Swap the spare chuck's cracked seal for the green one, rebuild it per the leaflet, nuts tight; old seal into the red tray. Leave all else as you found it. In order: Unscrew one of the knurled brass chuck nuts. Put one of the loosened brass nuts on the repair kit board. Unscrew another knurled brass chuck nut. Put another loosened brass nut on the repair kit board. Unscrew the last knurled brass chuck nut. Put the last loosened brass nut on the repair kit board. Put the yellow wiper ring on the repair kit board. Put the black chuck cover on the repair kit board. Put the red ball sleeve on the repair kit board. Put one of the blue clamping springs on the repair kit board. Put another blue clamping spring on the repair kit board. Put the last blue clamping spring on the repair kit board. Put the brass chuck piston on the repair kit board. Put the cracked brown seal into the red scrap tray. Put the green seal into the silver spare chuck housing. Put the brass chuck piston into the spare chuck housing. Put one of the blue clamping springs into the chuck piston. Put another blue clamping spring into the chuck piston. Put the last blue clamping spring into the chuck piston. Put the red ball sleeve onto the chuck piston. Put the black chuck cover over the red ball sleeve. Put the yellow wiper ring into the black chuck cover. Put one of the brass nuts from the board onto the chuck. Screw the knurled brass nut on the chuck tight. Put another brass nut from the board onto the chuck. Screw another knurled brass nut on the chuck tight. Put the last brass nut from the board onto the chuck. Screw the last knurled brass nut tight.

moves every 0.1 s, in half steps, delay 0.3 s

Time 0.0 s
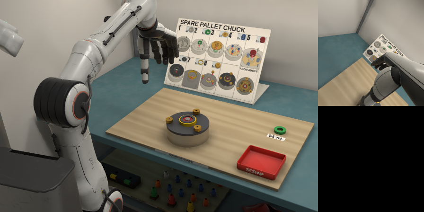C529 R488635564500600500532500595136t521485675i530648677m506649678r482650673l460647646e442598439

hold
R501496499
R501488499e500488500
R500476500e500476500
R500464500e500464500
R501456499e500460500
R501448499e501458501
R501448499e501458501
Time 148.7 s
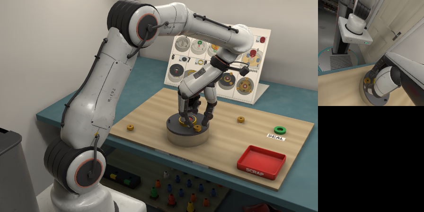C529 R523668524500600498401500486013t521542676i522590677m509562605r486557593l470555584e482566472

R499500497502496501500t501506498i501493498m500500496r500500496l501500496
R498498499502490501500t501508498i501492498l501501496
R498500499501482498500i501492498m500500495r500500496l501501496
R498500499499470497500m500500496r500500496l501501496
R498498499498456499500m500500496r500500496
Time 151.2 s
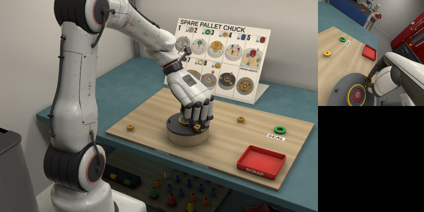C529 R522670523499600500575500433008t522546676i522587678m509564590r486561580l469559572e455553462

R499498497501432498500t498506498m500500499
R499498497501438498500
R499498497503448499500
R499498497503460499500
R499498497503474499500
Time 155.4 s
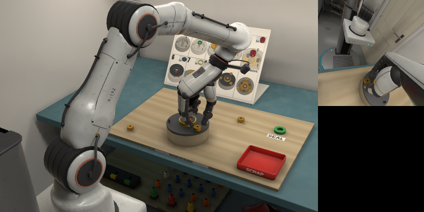C529 R522667524500600498402500481011t521543677i522589678m509562605r486557594l470556585e482566473

Rt501505499i500496499m500500499r500500499l500500499
R499502497502496501500t501508498i500492498m501500495r500501496l500500497
R498502499500492500500t502509498i501491498m501500495r500500496l501500496
R498502499499484497500i501491498m501500495r500500496l501501496
R498500499501470498500m500500496r500500496l501501496
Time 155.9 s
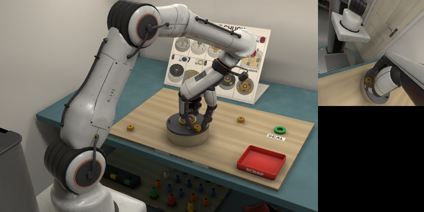C529 R523669524500600500400500491008t521545677i523587678m508562605r486557593l470556584e483565470

R498500499500458500500m500500496r500501496
R498502499498446499500t500508498m500500496r500501496l500501497
R498502499498438499500m500500496r500501496l500501497
R496500498498432499500t499508498m500500496r500501496l500501497
R496500498498428499500m500500496l500501497
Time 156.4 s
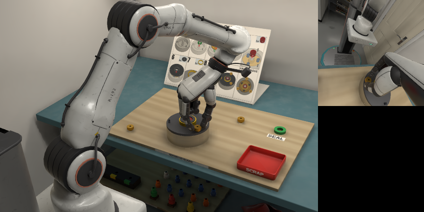C529 R522669524500600501406500465007t523546677i522587678m509563597r486557585l470557578e482567473

R498500499498430499500m500500496r499502498
R499500497497432501500
R497500496496430498500m500501498r499502498l500501499
R496500498496430498500
R497500496498428499500
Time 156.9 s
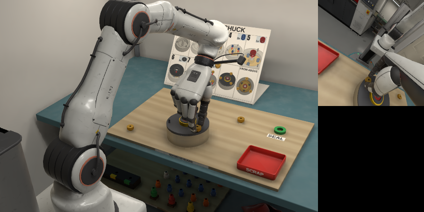C529 R522669524500600502446501416007t522546677i522587678m509563590r486559581l469559573e477567478

R499502497498432499500
R499500497499432497500
R499500497499430497500
R497500496500430500500
R499500497500430500500
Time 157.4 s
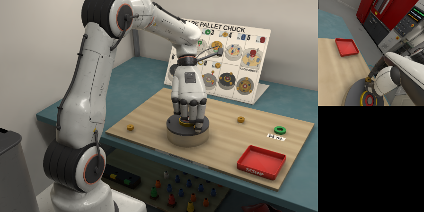C529 R522670524500600500509500400008t522546677i522586678m509564589r485560579l469560572e467562476

R499500497500430500500
R499500497501430498500t498508498
R499500497501430498500
R497500496501430498500
R499500497501430498500
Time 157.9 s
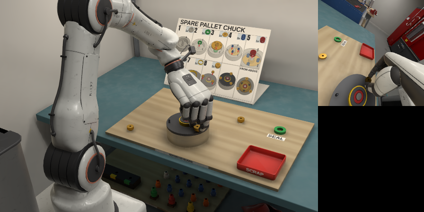C529 R522669523499600500568501427008t522546677i522586678m509564589r485560579l469560572e457555465

R500500496501430498500
R500500496501434498500
R499502497503438499500
R499502497502446501500
R498500495502458501500
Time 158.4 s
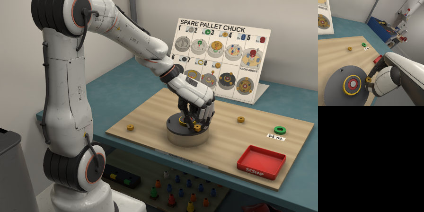C529 R523669523500600500599500484008t522546677i522586678m509564589r485560579l469560572e449550448

R499500497501470498500
R499500497501482498500
hold
R499500497502498501500
hold
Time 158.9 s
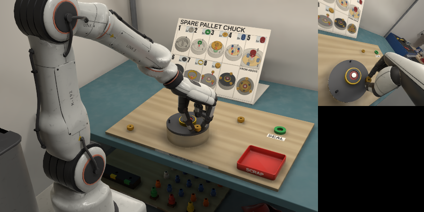C529 R523669523500600499597500524008t521546677i522587678m509564589r485560579l469560572e444549438

hold
Rt499505498i501494498
Rt500501500i500499500
Rt500499500i500501500
Rt500498500i500501500
Rt500498500i500502500
Rt500497500i500502500
Rt500494500i499507500m500500503r500499502l500499502
Rt500493500m500496506r501496505l501497507
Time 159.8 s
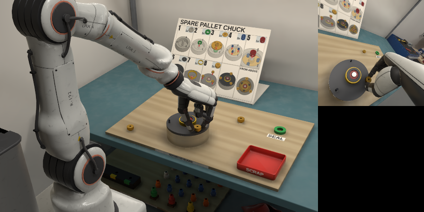C529 R523669523500600500597500526010t521545676i522589678m509564589r485560579l469560572e443549437

Rm500500508r500498508l501498505
Rm500500505r500499505l501498507
Rm499503507r500500503l501499506
Rr500500503l501498504
R501496498500504500500m499500503r500500503l501500502
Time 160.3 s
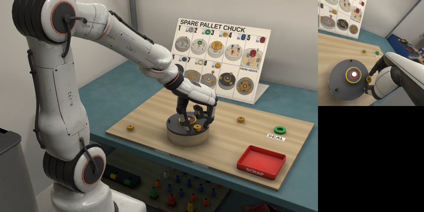C529 R523669523500600500597500526021t521537677i521597679m510562596r486557586l469557578e443549437

R499488497500514500500m500500503r500500503l501500502
R498482499500532500500r500500503
R499484502500554500500m500500503r500500503
R500492500500572500500m500499502r500500503
R499496502497588501500
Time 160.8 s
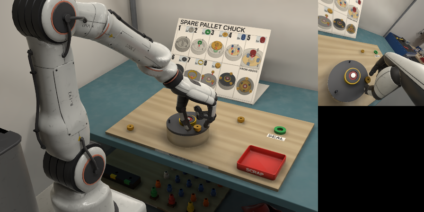C529 R523668523500600501598500518022t521537676i522597679m509563602r486557591l470556584e443549437

R499500502497598501500m500499501
R499502502497606501500
R497502501499608502500
R497502501498610504500
R499502502498610504500
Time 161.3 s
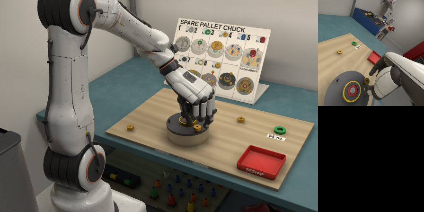C529 R522666523501600501583500444021t521537677i522597679m509562605r486557594l470556585e451551453

R502502501499612502500
R500502500501610503500
R500502500501608503500
R501502498501610503500
R503502499503612504500
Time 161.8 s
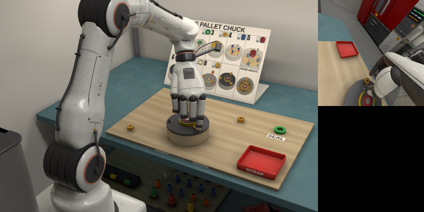C529 R522666524502600500493500400021t521537677i522597679m509562605r486557594l470556585e466561475

R503500499504606502500t500502500i500495499
R502498496504596502500t500508500i500493499
R500498496504580502500t500510500i500494500
R501506498504560502500t500504500i500496500
R501516498504536502500t500503500i500496500
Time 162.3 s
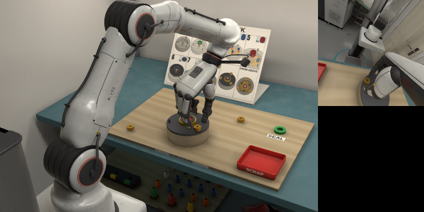C529 R522666524501600499412500453019t521538677i522594678m509562605r486557594l470556585e480567476

R502516496504518502500t500500499i500498500
R502508496504506500500t500505499i500495499m500500498r500500498l500500498
R499502497t501507498i501493498m500499495r500500496l501500496
Rt501504499i501494498r500500496
R498500499501494498500t501505499i501494498m500500495r500500496l501501496
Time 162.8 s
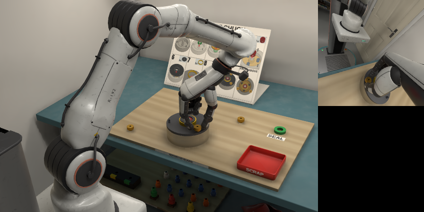C529 R523669524499600499400499491009t521545676i522589678m509562605r486557594l470556585e483566471

R498500499501484498500m500500495r500500496l501501496
R496500498500472500500r500500496
R496500498498462499500t500506499m500500496r500501496l500501497
R498500499498448499500t499507498i500494498m500500496r499501496l500500497
R498500499500438500500t499508498i501493498m500500496r499501496l500501497
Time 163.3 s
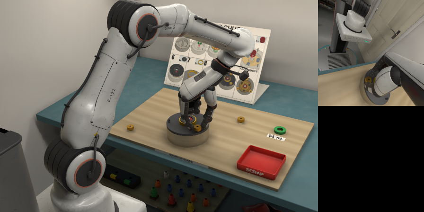C529 R522669524500600501401500483007t522546676i522587678m509561597r486557587l471557579e483566471

R498500499498432499500m500501496r499501496l500501497
R496500498498432499500
R496500498497430501500m500502498r500502498l500501498
R498500499496430498500
R496500498496430498500
